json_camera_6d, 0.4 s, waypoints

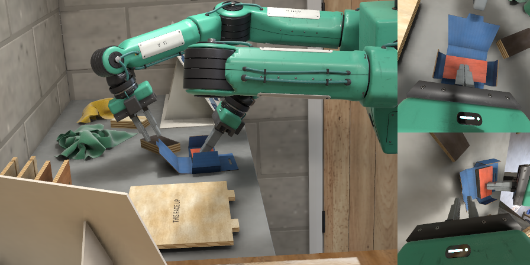R -117 3 1648, 47 83 30, 88 -48 -6, 18. L 17 44 1665, -53 82 21, -8 -29 95, 0. Base. Camera 582, -6 -95 -30
{"right": {"position": [-0.117, 0.003, 1.648], "rotation": [-0.095, -0.292, 0.952, 0.878, -0.475, -0.058], "gripper": 0.018}, "left": {"position": [0.017, 0.044, 1.665], "rotation": [-0.843, -0.491, -0.219, -0.078, -0.292, 0.953], "gripper": 0.000}, "base": [0.000, 0.000, 0.000]}

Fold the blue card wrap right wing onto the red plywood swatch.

{"right": {"position": [-0.112, -0.017, 1.673], "rotation": [-0.345, -0.158, 0.925, 0.809, -0.551, 0.207], "gripper": 0.015}, "left": {"position": [0.017, 0.050, 1.667], "rotation": [-0.849, -0.482, -0.214, -0.076, -0.290, 0.954], "gripper": 0.005}, "base": [0.000, 0.000, 0.000]}
